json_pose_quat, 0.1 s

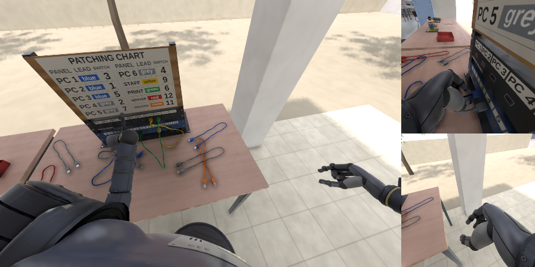R 445 -338 993, 9 64 -76, 99 -14 0, 17, tips 15 25 124, 15 69 126, 6 43 74, -10 40 66, -22 39 60. L 416 581 881, 54 35 -76, 54 -84 0, 0, tips 12 -39 124, 16 -56 125, 6 -44 66, -10 -41 58, -21 -41 53. Base. Head 18 50. Camera 118 22 1461, 62 20 -76, 31 -95 0
{"right": {"position": [0.445, -0.338, 0.993], "rotation": [0.224, -0.710, -0.615, -0.260], "gripper": 0.017, "thumb": [0.015, 0.025, 0.124], "index": [0.015, 0.069, 0.126], "middle": [0.006, 0.043, 0.074], "ring": [-0.010, 0.040, 0.066], "little": [-0.022, 0.039, 0.060]}, "left": {"position": [0.416, 0.581, 0.881], "rotation": [0.098, -0.902, -0.264, -0.329], "gripper": 0.000, "thumb": [0.012, -0.039, 0.124], "index": [0.016, -0.056, 0.125], "middle": [0.006, -0.044, 0.066], "ring": [-0.010, -0.041, 0.058], "little": [-0.021, -0.041, 0.053]}, "base": [0.000, 0.000, 0.000], "head": [0.318, 0.869]}

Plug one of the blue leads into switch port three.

{"right": {"position": [0.448, -0.337, 0.992], "rotation": [0.225, -0.710, -0.615, -0.258], "thumb": [0.015, 0.024, 0.124], "little": [-0.021, 0.039, 0.060]}, "left": {"position": [0.431, 0.585, 0.881], "rotation": [0.096, -0.901, -0.255, -0.337], "thumb": [0.018, -0.062, 0.114], "index": [0.021, -0.032, 0.114], "middle": [0.006, -0.044, 0.064], "ring": [-0.010, -0.041, 0.057], "little": [-0.021, -0.042, 0.051]}}
